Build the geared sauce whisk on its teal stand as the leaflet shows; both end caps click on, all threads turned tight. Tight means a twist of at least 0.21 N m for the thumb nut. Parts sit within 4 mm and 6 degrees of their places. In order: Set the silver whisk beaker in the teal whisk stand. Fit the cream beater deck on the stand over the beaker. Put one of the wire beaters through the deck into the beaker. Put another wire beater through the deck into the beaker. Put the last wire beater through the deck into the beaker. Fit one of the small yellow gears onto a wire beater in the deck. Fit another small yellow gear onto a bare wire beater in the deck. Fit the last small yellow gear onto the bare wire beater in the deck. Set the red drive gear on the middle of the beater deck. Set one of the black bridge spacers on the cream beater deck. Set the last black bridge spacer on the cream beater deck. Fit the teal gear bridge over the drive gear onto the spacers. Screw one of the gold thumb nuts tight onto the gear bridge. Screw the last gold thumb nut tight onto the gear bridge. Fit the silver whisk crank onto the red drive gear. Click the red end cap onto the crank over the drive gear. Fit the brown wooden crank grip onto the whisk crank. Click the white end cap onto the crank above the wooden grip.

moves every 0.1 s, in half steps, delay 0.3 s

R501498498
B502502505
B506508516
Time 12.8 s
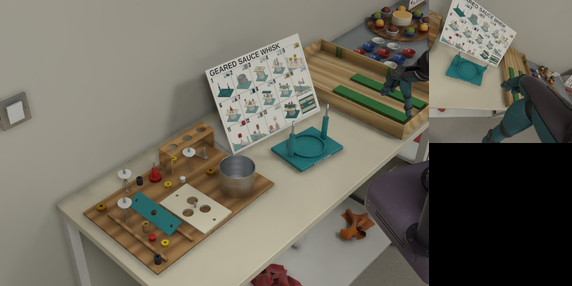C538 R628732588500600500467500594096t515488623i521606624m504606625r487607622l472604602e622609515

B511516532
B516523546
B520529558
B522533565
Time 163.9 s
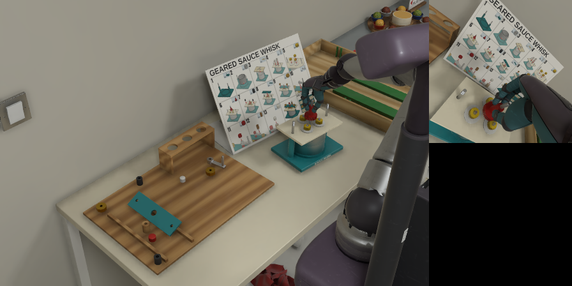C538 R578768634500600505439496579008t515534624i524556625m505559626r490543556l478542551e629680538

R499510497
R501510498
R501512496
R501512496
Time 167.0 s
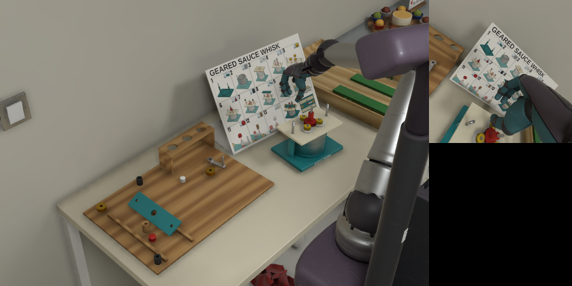C538 R558753628500600506439495579028t515525624i524568625m506568625r490541564l478539559e618669533

R381536459
R383536459
R383534459
R383534459500500500500
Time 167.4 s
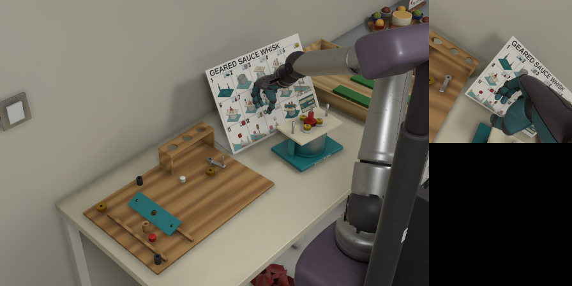C538 R533761620500600504438497579028t515525624i524568625m506568625r490540566l478539559e598666536

R381536459
R381536459497498501500
R383536459
R382536461
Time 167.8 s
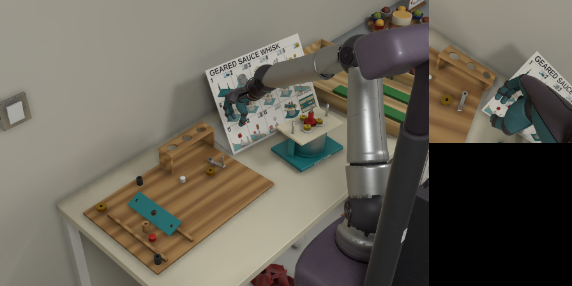C538 R514766614500600504438497579028t515525624i524568625m506568625r490540566l478539559e584666537

R382536461500500500500
R381536459e404538491
R383536459500500500500e410544491
R385536460e412550492
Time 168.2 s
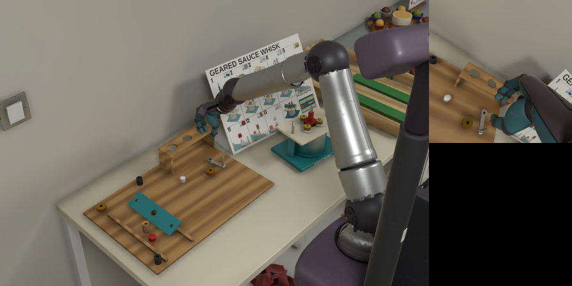C538 R491774607500600502438498578028t515525624i524568625m506568625r490540566l478539559e566670537

R384536462498498499500e411556488
R384536462e414562486
R382536461e418568488
R386538462499500502500e424574488
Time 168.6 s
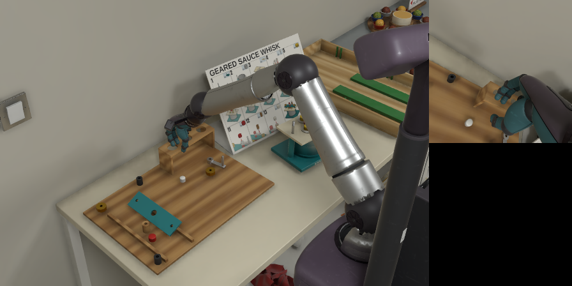C538 R469781601500600502437499578028t515525624i524568625m506568625r490540566l478539559e549678536

R403544468
R426552476
R457550484
R482542492
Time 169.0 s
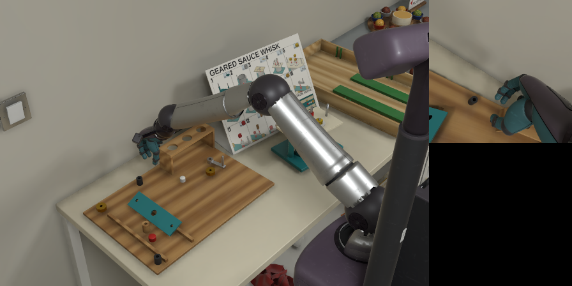C538 R447788594501600500437500578028t515525624i524568625m506568625r490540566l478539559e533690534

R497526497
R502512501
hold
hold
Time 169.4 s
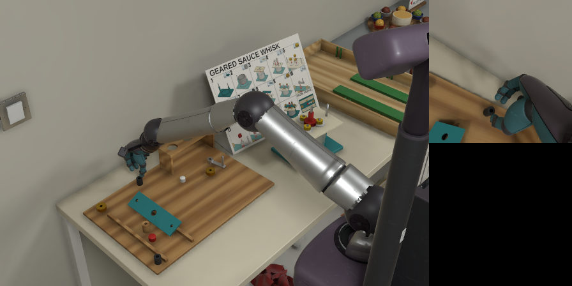C538 R439797591500600500437500578028t515525624i524568625m506568625r490540566l478539559e525700532

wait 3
R506498502
hold
R506498502
R504498501
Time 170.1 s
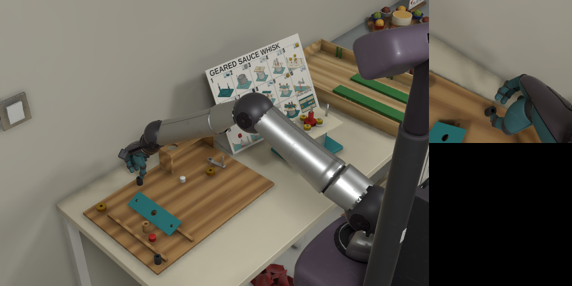C538 R439798592500600501437500578028t515525624i524568625m506568625r490540566l478539559e525701532

hold
hold
R503514499498498499500t500498501i500502500m500502500
R503528497
R503538497
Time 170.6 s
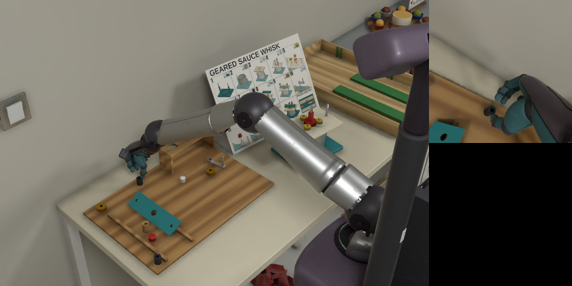C538 R439798592500600501437500578028t515525624i524568625m506568625r490540566l478539559e525701533

R501534496
R503522499
hold
hold
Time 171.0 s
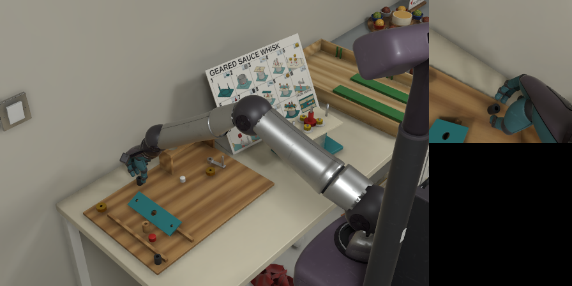C538 R439803592501600500436501577032t515523625i524570625m506570625r490540566l478539559e524704533

R503498499
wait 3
Rt500507500i500495500m500495500
hold
Rt500507500i500495500m500495500
Rt500506500i500495500m500495500
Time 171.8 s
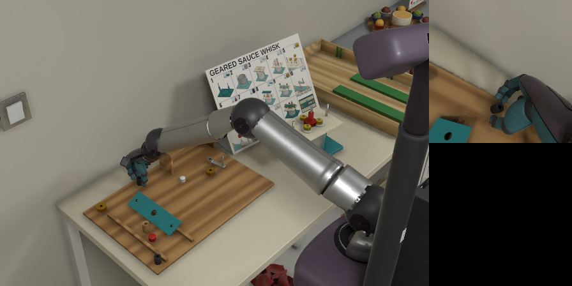C538 R439805591501600500436500577032t515523625i524570625m506570625r490540566l478539559e523706533

Rt500506500i500495500m500495500
Rt500506500i500494500m500495500
Rt500501499i500496500m500499500
Rt500508497i499497499m500497498
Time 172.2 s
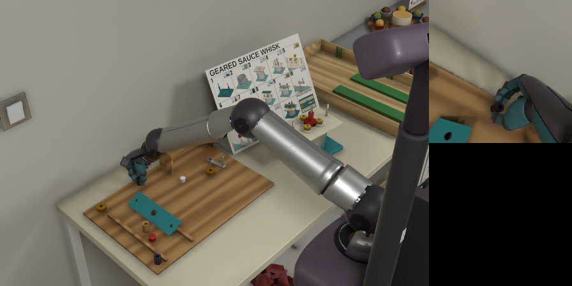C538 R439805591501600500436501577018t515531625i524564626m506564626r490540566l478539559e523706533

Rt501515495i499495498m500494497r500500497l501500497
Rt501517494i499494497m500493497
R504488499r500500497
R504472499t501515495i498493497m499492497r500500497l501500498
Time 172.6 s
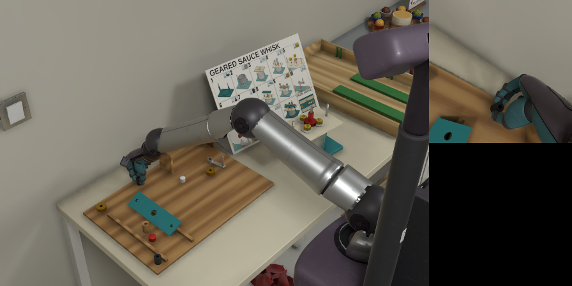C538 R439805591500600500436500577013t515533625i524561626m506562626r490540566l478539559e523706533

R508446503i498492498l501501498
R515422505r500500497l500500498
R537408510t501515495r500501497l500500498
R564408517l500500498
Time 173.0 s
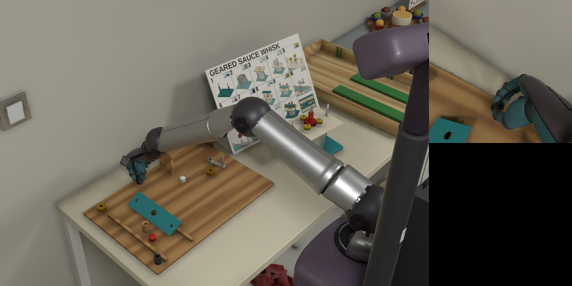C538 R439804591501600500436500577011t516536624i524561625m506562625r490540562l479539556e524704533

R589422523i499492497r500501498l500501498
R608442529r500501498l500501498
R620460531
R624470533498502499500
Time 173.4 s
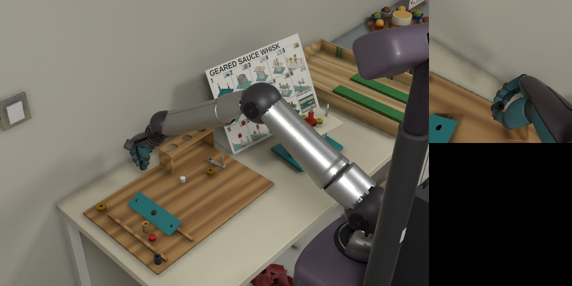C538 R445789593500600500436500577010t516536624i524561626m506561625r490540559l479540553e530693533

R624472533r500501499l500501499e588450521
R626474533e590456519
R626474533e593462518
R624474533500502500500e594466514
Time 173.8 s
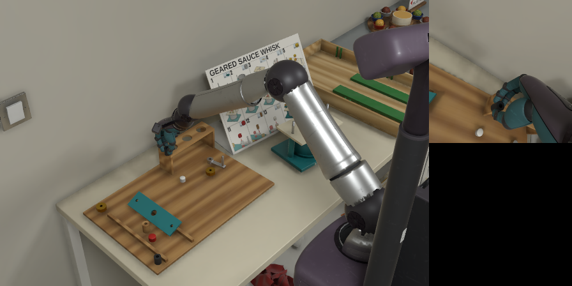C538 R466780598500600500437500577010t516535624i524560625m506561625r490541557l478541552e545679534

R624472533e597472513
R624474533
R624474533
R624474533
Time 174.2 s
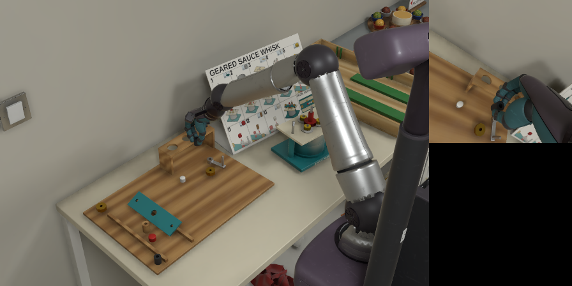C538 R489775604500600500437500578010t516535624i524560625m506561625r490542556l478542551e562671537

R624474533
R624474533
R624474533498502499500
R624474533
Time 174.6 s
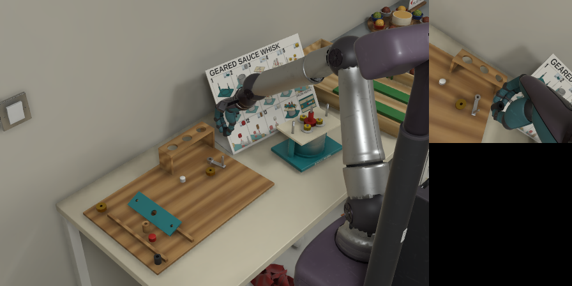C538 R511771610500600500438500578010t516535624i524560625m506561625r490542556l478542551e581667538

R624474533
R622474532
R616476530500502500500t500515495m500492496r499501500
R605478526
